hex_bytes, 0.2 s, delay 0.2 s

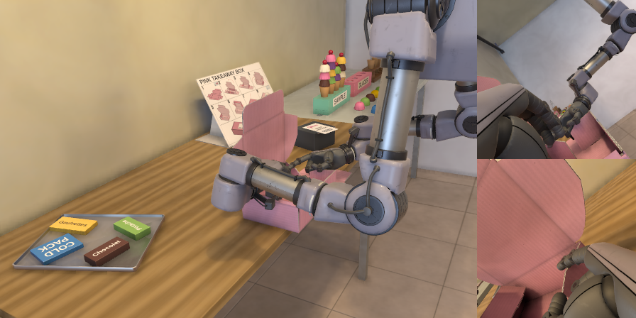R 182 537 1200, -51 21 -83, -84 10 54, 18, tips 24 44 94, 27 114 120, 5 40 64, -11 38 58, -27 36 54. L 84 500 1030, 38 74 55, -43 67 -61, 30, tips 15 -26 123, 23 -72 125, 5 -71 125, -13 -71 122, -33 -72 110. Base. Camera 1387, -2 37 93, 100 6 0

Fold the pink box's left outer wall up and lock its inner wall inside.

800800800800800800D2F8008008008008008008008008008008008008008008007FE82F82D8008008009BE7FF837809800800800800800800800800800800800800800800800
